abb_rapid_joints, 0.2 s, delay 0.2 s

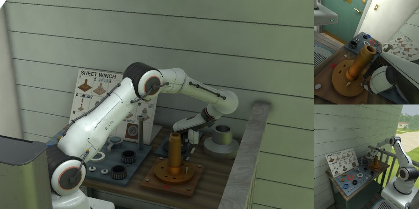R joints 34 49 71 -2 105 -160, 582 -224 71, -9 5 -99, 8 100 4, 0, tips 22 52 177, 23 80 178, 10 64 89, -14 61 79, -31 59 72. Torso joints 500. Base. Camera -803 -580 952, 86 29 -42, 32 -95 1
MoveAbsJ [33.7,48.7,71.0,-1.9,104.8,-159.6], vmax, fine, tool0;
g_MoveTo 0.0;
Set_thumb [21.7,51.6,176.6];
Set_index [22.7,79.7,178.2];
Set_middle [9.5,64.4,89.5];
Set_ring [-14.3,61.0,79.4];
Set_little [-31.2,59.3,72.2];
Set_torso [499.7];
Set_base [0.0,0.0,0.0];

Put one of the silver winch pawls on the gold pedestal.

MoveAbsJ [33.5,49.2,70.9,-2.2,104.5,-159.1], vmax, fine, tool0;
Set_thumb [23.1,61.9,173.6];
Set_index [23.9,70.2,175.5];
Set_middle [9.5,64.3,89.2];
Set_ring [-14.5,61.4,79.0];
Set_little [-30.6,59.2,72.3];
Set_base [-0.1,0.0,0.0];
